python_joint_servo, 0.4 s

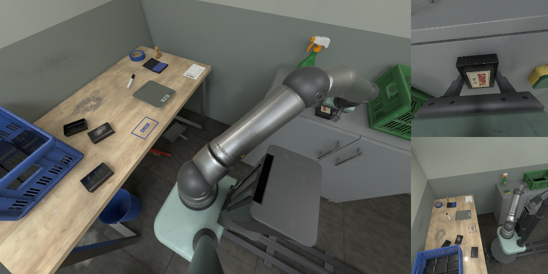R joints 120 52 -16 65 43 47 -63, -368 -631 69, 0 -51 -86, 100 0 0, 72. Torso joints 420. Base. Camera -37 90 615, 23 -46 -86, -90 -45 0
arm.servo_j([2.093, 0.900, -0.277, 1.132, 0.758, 0.817, -1.093])
arm.gripper.move(0.072)
torso.move(0.420)
base.move(0.000, 0.000, 0.000)

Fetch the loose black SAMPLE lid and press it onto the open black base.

arm.servo_j([2.091, 0.879, -0.285, 1.130, 0.748, 0.839, -1.080])
arm.gripper.move(0.069)
